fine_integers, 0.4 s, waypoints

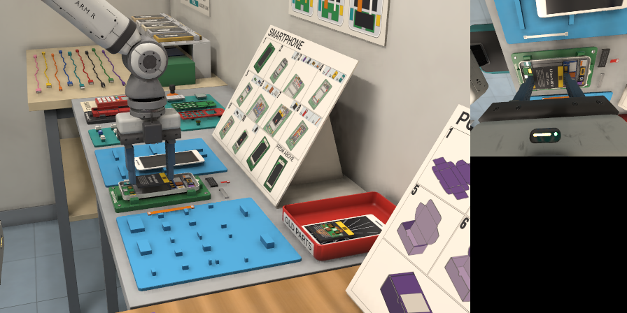R 463 29 47, 0 0 -100, 100 3 0, 61. Base. Camera 309 -1012 492, 27 89 -37, 96 -30 0
46292,2893,4692,-21855,-22557,79,6122,0,0,0

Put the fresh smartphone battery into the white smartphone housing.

46299,2938,4251,-21854,-22564,82,5660,6,1,0
